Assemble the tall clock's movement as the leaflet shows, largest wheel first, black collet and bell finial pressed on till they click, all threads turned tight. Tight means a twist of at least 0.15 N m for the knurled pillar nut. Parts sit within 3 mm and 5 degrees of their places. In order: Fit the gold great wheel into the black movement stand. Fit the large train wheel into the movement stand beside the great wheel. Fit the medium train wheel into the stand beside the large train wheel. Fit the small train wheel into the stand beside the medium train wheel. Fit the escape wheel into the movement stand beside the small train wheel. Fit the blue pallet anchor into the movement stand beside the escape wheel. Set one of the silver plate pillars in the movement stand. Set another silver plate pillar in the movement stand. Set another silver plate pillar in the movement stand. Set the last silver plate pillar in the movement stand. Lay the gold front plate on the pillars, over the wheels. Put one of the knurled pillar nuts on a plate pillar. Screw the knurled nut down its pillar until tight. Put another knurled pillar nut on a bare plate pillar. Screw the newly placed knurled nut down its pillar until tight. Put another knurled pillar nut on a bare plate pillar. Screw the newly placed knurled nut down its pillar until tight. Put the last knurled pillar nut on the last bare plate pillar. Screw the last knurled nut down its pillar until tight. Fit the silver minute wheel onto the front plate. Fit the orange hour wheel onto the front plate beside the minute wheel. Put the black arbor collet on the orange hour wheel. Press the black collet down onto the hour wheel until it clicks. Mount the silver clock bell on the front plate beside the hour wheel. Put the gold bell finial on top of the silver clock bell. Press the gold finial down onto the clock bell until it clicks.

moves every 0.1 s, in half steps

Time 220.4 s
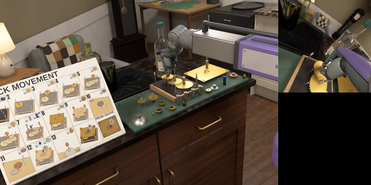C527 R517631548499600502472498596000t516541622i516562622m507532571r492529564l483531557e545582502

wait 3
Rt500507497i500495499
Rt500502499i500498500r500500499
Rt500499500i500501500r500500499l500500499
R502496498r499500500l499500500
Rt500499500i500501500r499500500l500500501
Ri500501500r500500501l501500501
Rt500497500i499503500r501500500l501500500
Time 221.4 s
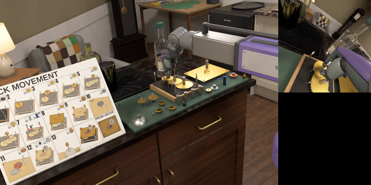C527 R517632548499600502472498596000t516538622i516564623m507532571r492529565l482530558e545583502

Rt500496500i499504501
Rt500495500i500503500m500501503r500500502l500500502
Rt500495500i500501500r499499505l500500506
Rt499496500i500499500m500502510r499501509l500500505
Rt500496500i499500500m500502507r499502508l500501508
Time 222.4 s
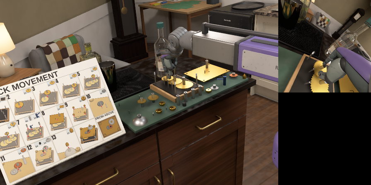C527 R517632548499600502472498596007t515529622i515566623m506536586r492531578l482532570e545583502

hold
R502488498
R502470498
R496462487500494500500t500499500i500501500
R485470467500484500500
R474480447500476500500
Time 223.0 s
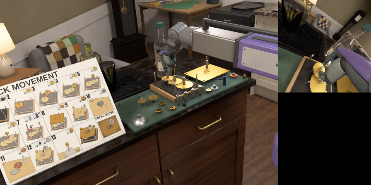C527 R516627546499600502468498595008t515529622i515567623m506536586r492532578l482533570e545579500

R466490434498468500500
R463494427498464500500
R460498424498462500500
R460500424498462500500
R463502429498462500500
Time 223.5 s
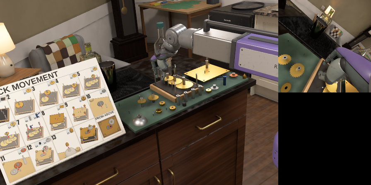C527 R506626528499600501441499581008t515528622i515567623m506536586r492532578l482533570e543578489

R468508436498468500500
R474514447498476500500
R480518460498486500500
R488514476498492500500
R494510487
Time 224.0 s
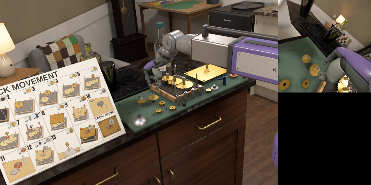C527 R500630516500600500427500568008t515528622i515567623m506536586r492532578l482533570e541580482

R497504493
R501502496500498502500
hold
R502500498
hold
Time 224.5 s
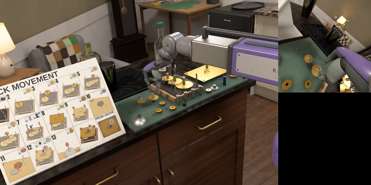C527 R499631515500600500426500567008t515528622i515567623m506536586r492532578l482533570e541581482

hold
hold
R502514498
R500530498500500498500
R500534498
R500526498
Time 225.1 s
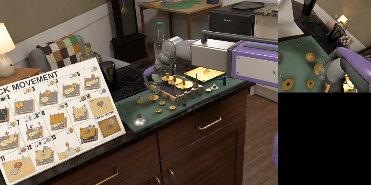C527 R499636515501600500426501567008t515528622i515567623m506536586r492532578l482533570e540585482

R502516498
R502510498
hold
R502500500
hold
hold
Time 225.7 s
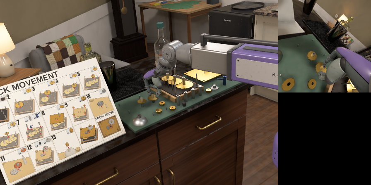C527 R498639515501600500426501567008t515528622i515567623m506536586r492532578l482533570e540588482

R502498498
hold
hold
hold
R502498500
hold
hold
R504498501
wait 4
R502498500
hold
hold
hold
Rt500504500i500498500
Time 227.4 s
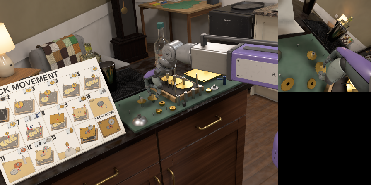C527 R499639515501600500426501567008t515528622i515567623m506536586r492532578l482533570e540588482

Rt500506500i500497500
Ri500497500
Rt500505500i501496500
Rt500504500i501495499
Rt500504500i501495499
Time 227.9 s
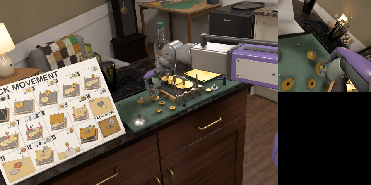C527 R499639515501600500426500567000t515536622i516561622m506536586r492532578l482533570e540588482

Rt499504500
Rt500502499i499503501
Rt501506497i500499500m500499497r500499497l501499498
Rt501506497i500496499m500498496r500499496l501499496
Rt500508497i501492498m500498496r500499496l502499496
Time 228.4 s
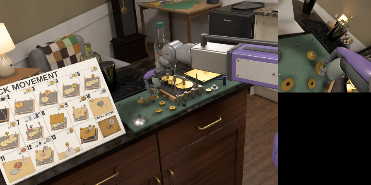C527 R499639515501600500426501567000t516539621i516562622m506535584r492531576l483532567e540588482

Rt500507498m500498496r500499496l502499496
Rm500498496r500499496l501499496
Ri501494499m500499496r500499496l501499496
Rm500499496r500499496l501500496
Rm500499496r500499496
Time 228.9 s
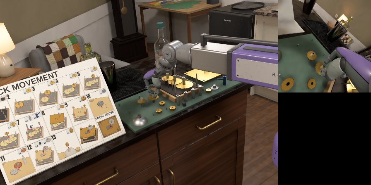C527 R499639515501600500426500567000t515539621i516561622m506534578r492529570l484530561e540588482

R502494498t501508497i501492498m500499496r500499496l500500498
R505490497m500499496r500499496l500500498
R505476497m501499496r500500496
R504462499
R506450503m500500497r500500497
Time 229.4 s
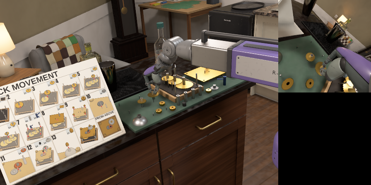C527 R499633515500600500426500567000t515539621i516561622m507532573r492529566l484531558e540585482

R508442511
R519438532500498500500
R532438554500494500500
R545454574500490500500
R549472585500488502500
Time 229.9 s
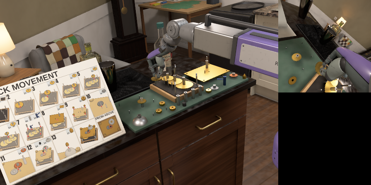C527 R506621527501600500423500564000t515539621i516561622m507533572r492528566l484530557e545573491

R546488580500488502500
R538496565500490500500
R527500543
R518502525
R512500514
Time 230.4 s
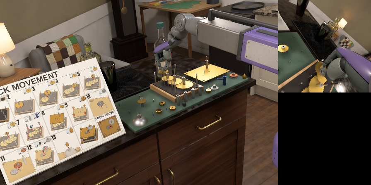C527 R513620540500600499419501559000t515539621i516561622m507533572r492528566l484530557e552572506

R507500505
R504500503
hold
hold
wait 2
R502498498501500504500
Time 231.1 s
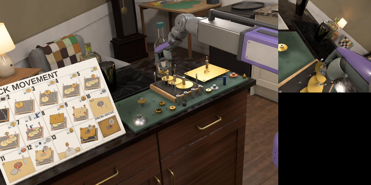C527 R513621541500600500420500559000t515539621i516561622m507533572r492528566l484530557e552573507

R502500498
R504506499
R504510501
R502510500
R502506498
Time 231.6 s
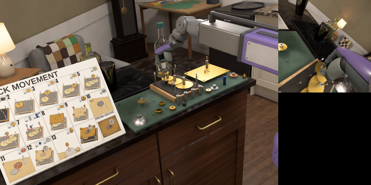C527 R513623541499600500420499559000t515539621i516561622m507533572r492528566l484530557e553575507

R502502498
R502500498
hold
hold
hold
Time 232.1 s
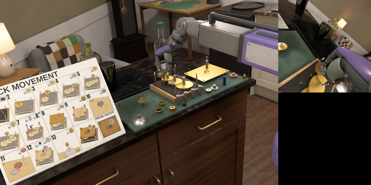C527 R513624541499600500420499559000t515539621i516561622m507533572r492528566l484530557e553576507

R502514498
R502532498
R502542498
R502538498
R502522498
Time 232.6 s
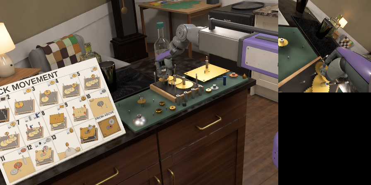C527 R513631541499600500420499559000t515539621i516561622m507533572r492528566l484530557e553582507

hold
hold
Rt501506498i501494499
Rt500502500i500498500r500500499
R502496500t500499500i500500499r500500501l501500500
Ri500501500r499500500l500500499
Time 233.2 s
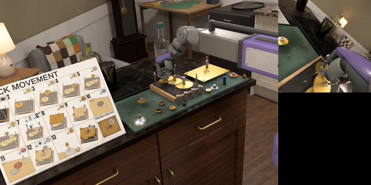C527 R513632541499600500420499559000t515538622i516562622m507533571r492528566l484530557e553583507

Rt500499500r500500499l499500500
Ri500501500r500500499l500500501
Rt500498500i500502500l500500501
Ri500502500
Rm500500501r500500501
Rt500495500i500503500m500501507r500500503l500500502
Rt500494500i499503500m500502507l500501509
Rm500500508r499502506l500501507
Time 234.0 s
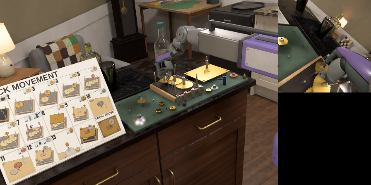C527 R513632541499600500420499559004t515531622i515566623m507534578r492528570l483531562e553583507

Rt500497500m500502508r499501504l500501505
Ri500499500m499502507r500501503
Rr500501503l500501502
Rm500501502r500501503l500501502
Rm500501501r500501503l500501502
Rr500501503l500501505
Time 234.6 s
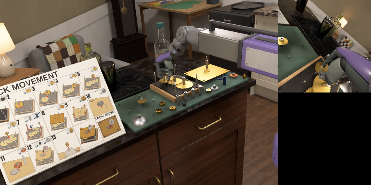C527 R513632541499600500420499559007t515529622i515566623m506536586r492531577l482532568e553583507

Rl500500504
hold
R502488498
R504470499
R494458485t500499500i500501500
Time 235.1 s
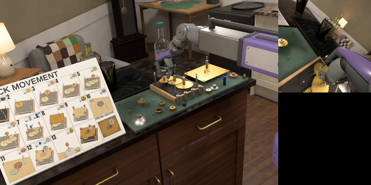C527 R513629541499600500420499559007t515529622i515566623m506536586r492531579l482532570e553581507

R476454464
R455464440t500499500
R444480424500502500500
R439492415
R437498413500502500500
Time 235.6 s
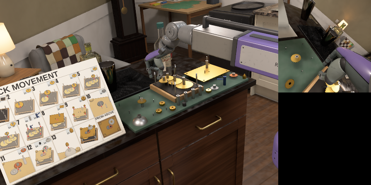C527 R500623524499600500420499560008t515528622i515567623m506536586r492531579l482532570e544575494

R440504419
R449512431498502500500
R460520445
R471524457
R479524468
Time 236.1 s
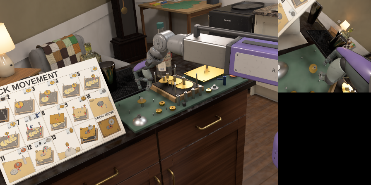C527 R489628509499600500421500561008t515528622i515567623m506536586r492531579l482532570e533578480

R487518480
R494510489
R499504496
R500502498
hold
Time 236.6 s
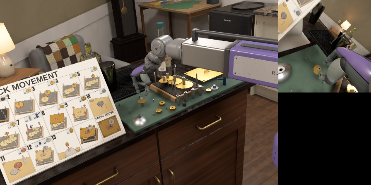C527 R487630507499600500421500561008t515528622i515567623m506536586r492531579l482532570e531581477

R502500498
hold
R502498498
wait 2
R502514500
R500528500500502498500
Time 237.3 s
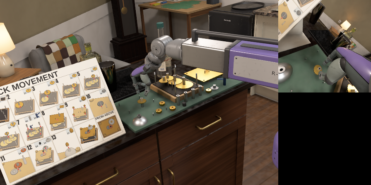C527 R487631507499600500421500561008t515528622i515567623m506536586r492531579l482532570e531582477

R500530500
R500522498
R502512498
R502508498
hold
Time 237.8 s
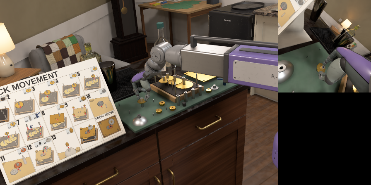C527 R487637507500600500421500562008t515528622i515567623m506536586r492531579l482532570e530587477

R502500500
hold
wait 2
R502500500
R502500502
hold
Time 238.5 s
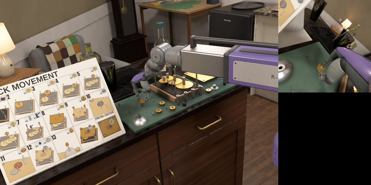C527 R486638508500600500421500562008t515528622i515567623m506536586r492531579l482532570e530587477

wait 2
Rt500504500i500496499
Rt500505500i500494499
Rt500505500i500497500
Rt500504500i500501500
Rt500504500i500501500
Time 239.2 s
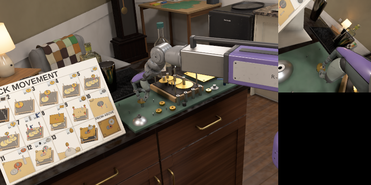C527 R486638508500600500421500562001t515534622i516563622m506536586r492531579l482532570e530587478

Rt500504500i500497499
Rt500504500i500498500
Rt500505500i500502501
Rt500505500i499507501
Rt500505500
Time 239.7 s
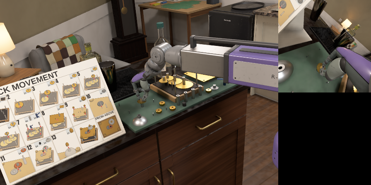C527 R487637508500600500421500562000t515538623i516565623m506537587r492531579l482532570e530587478

Rt500503498i500495499r500500499
Rt501507496i502488498m500498496r500499496l501500497
R502500500t501508496l501499496
Rm500498496r500499496l502499496
Rm501498496r500499496l501499496
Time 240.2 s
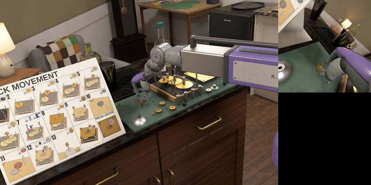C527 R487638508500600500421500562000t515539621i516562622m506535583r492530575l483531566e530587478

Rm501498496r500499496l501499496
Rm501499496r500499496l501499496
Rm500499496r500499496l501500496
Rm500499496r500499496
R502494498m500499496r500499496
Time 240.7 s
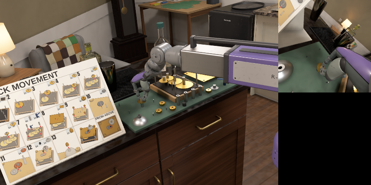C527 R487638508500600500421500562000t515540621i516562622m507534579r492529569l484530560e530587478

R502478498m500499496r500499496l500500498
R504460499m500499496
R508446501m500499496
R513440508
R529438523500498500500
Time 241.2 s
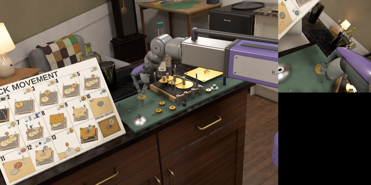C527 R488628508500600500421500562000t516544620i517558621m507533573r492528566l483530558e531579478

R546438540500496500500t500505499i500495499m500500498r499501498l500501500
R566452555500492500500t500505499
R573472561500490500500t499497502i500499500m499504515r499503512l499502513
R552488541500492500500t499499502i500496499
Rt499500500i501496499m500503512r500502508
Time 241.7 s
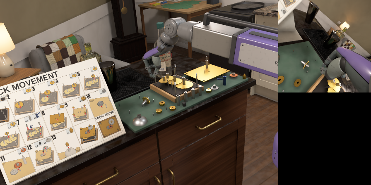C527 R501619520500600500418500557000t516542622i517556621m506535581r491530576l482532567e543571489

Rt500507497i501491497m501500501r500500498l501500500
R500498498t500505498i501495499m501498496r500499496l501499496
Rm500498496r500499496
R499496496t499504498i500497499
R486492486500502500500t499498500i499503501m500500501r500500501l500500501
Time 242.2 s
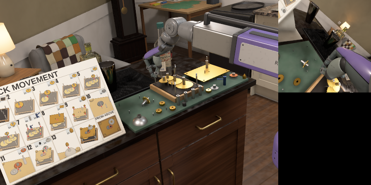C527 R501619520500600500418500557000t516541622i517553620m506534581r492530574l483531565e543571489

R472494473500504500500t499490500i498510502m500501503r500501503l500500504
R458506461500506500500t499487500i498513502m500501505
R455520456500506502500r500501502
R461532463m500501503l500501502
R470538473502504500500i500502500
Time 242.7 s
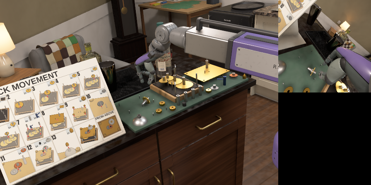C527 R491622512500600500420500560007t515529622i515566623m506535586r492531578l482531569e535574481

R477540478m500501501
R485534483500502500500l500501501
R490524488500502502500
R495514493
R499506496
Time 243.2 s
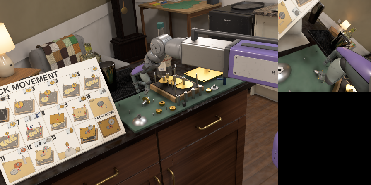C527 R487630508500600500421500562009t515528622i515567623m506536587r492531578l482532570e531581478

R500502498
hold
R502500500
hold
hold
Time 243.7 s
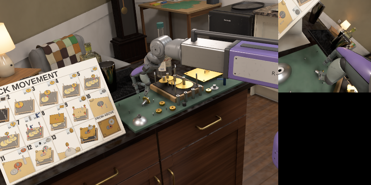C527 R487631508500600500421500562009t515528622i515567623m506536587r492531578l482532570e531582478

R502498498
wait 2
R509502506493500507500
R514506512484502514500
R521510520477502518500
R523510522472502522500
